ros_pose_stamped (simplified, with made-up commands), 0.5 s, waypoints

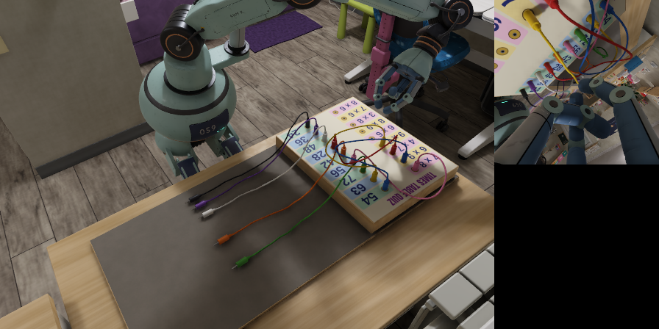R 479 271 178, 8 -76 -65, 28 -61 75, 19, tips 0 28 102, 10 5 147, -11 6 146. Base. Camera 948 -386 780, -61 34 -72, 54 84 -7
pose: {position: {x: 0.4792, y: 0.2709, z: 0.1784}, orientation: {x: 0.896, y: 0.145, z: -0.024, w: 0.420}}
gripper: {position: 0.0185}
thumb: {thumb_x: 0.0000, thumb_y: 0.0282, thumb_z: 0.1022}
index: {index_x: 0.0103, index_y: 0.0053, index_z: 0.1469}
middle: {middle_x: -0.0105, middle_y: 0.0057, middle_z: 0.1464}
base: {forward: 0.0000, left: 0.0000, turn_left: 0.000}

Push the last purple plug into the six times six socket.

pose: {position: {x: 0.4510, y: 0.1804, z: 0.1999}, orientation: {x: 0.821, y: 0.392, z: -0.147, w: 0.388}}
gripper: {position: 0.0187}
thumb: {thumb_x: 0.0000, thumb_y: 0.0281, thumb_z: 0.1017}
index: {index_x: 0.0102, index_y: 0.0054, index_z: 0.1469}
middle: {middle_x: -0.0110, middle_y: 0.0060, middle_z: 0.1458}
base: {forward: 0.0000, left: -0.0001, turn_left: 0.000}
